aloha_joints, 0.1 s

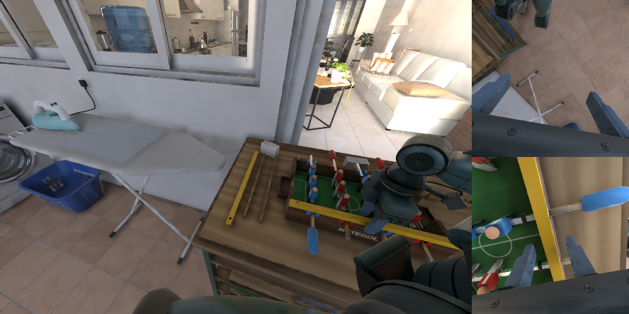R joints 104 120 -103 137 84 -94 -32, 210 -435 90, 0 0 -100, -76 65 0, 44. L joints 3 135 40 116 149 -97 46, 266 232 394, 0 0 -100, 0 100 0, 110. Torso joints 402. Base. Head -22 38. Camera 109 -32 483, 73 -30 -61, -37 -93 0
[0.046, 2.361, 0.697, 2.023, 2.601, -1.699, 0.810, 1.00, 1.808, 2.087, -1.805, 2.392, 1.468, -1.639, -0.553, 0.40, 0.402, 0.000, 0.000, 0.000, -0.384, 0.661]

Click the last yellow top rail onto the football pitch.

[0.045, 2.361, 0.697, 2.023, 2.601, -1.698, 0.809, 1.00, 1.811, 2.077, -1.792, 2.393, 1.481, -1.650, -0.543, 0.40, 0.402, 0.000, 0.000, 0.000, -0.382, 0.661]
